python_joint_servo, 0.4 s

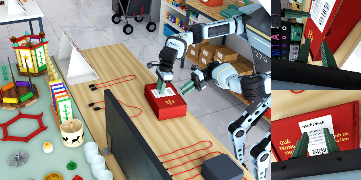R joints 108 14 -80 57 71 -85 47, 673 -122 96, 18 -1 -98, -8 -100 0, 35. L joints 101 -3 -104 92 10 -99 18, 558 -70 98, 92 12 -38, -38 -6 -92, 26. Torso joints 409. Base. Camera 1275 1060 987, -30 -77 -56, -93 36 1
right.servo_j([1.880, 0.245, -1.397, 1.001, 1.245, -1.484, 0.819])
right.gripper.move(0.035)
left.servo_j([1.769, -0.051, -1.808, 1.599, 0.169, -1.730, 0.306])
left.gripper.move(0.026)
torso.move(0.409)
base.move(0.000, 0.000, 0.000)

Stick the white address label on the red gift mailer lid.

right.servo_j([1.874, 0.314, -1.420, 1.165, 1.255, -1.497, 0.917])
left.servo_j([1.743, 0.016, -1.716, 1.586, 0.240, -1.891, 0.332])
left.gripper.move(0.033)
